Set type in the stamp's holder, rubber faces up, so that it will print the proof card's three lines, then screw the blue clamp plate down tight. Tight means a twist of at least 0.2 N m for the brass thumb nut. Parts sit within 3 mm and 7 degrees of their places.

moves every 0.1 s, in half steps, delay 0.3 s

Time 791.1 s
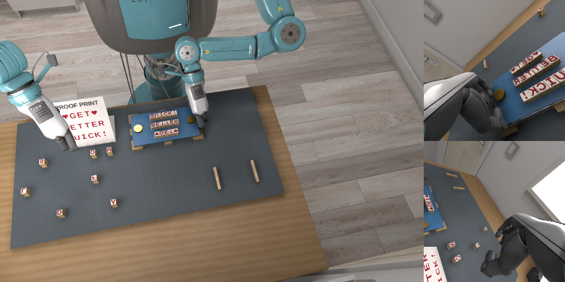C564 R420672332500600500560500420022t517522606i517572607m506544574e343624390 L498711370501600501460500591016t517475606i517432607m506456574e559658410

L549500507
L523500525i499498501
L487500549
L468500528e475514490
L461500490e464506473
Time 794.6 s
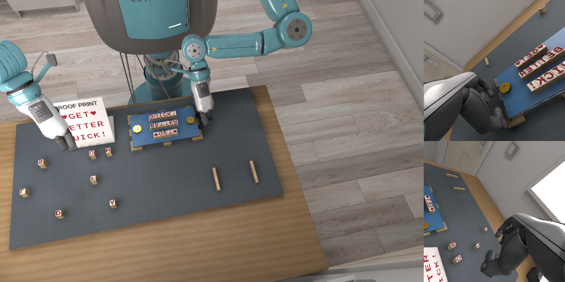C564 R420672332500600500561500420022t517522606i517572607m506544574e343624390 L500711373500600500461500592016t518475606i517431608m506456574e563657413

L521500467i500501499
L531500507
L548500515
L551500507
L523500525
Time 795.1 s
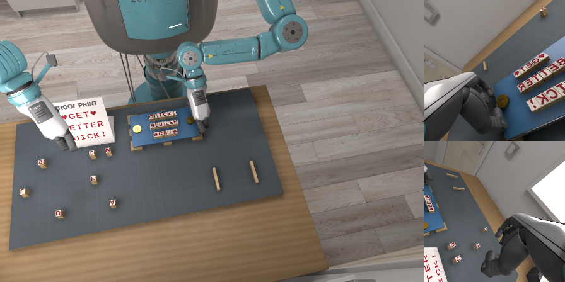C564 R420672331500600500560500420022t517522606i517572607m506544574e343624390 L500711367500600501461499592016t517475606i517431608m506456574e560656410

L487500549e499510508
L468502528e477512489
L461500490
L454500483
L453500491
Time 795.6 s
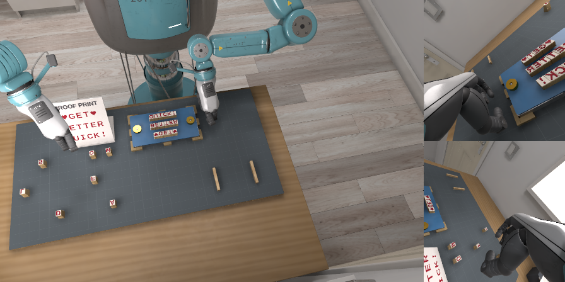C564 R420672332500600500561500420022t517522606i517572607m506544574e343624390 L504711375500600500462500592016t517475606i517431607m506456574e567656415

L480500473
L507500451
L521500467e518482499
L527500506t500501501
L521500525
